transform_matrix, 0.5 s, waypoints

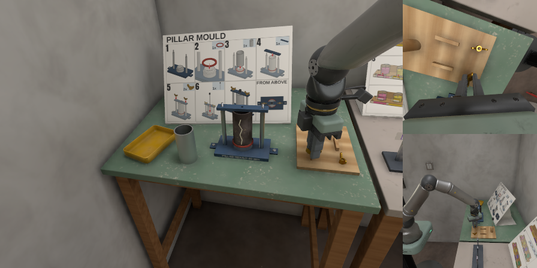R 544 131 39, 0 0 -100, -92 -39 0, 12. Camera 8 213 460, 77 30 -57, 29 -95 -11
matrix: 0.387 -0.922 -0.002 0.544 -0.922 -0.387 0.001 0.131 -0.001 0.002 -1.000 0.039; gripper: 0.012

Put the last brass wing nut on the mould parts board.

matrix: 0.388 -0.922 -0.002 0.544 -0.922 -0.388 0.001 0.133 -0.002 0.001 -1.000 0.030; gripper: 0.000
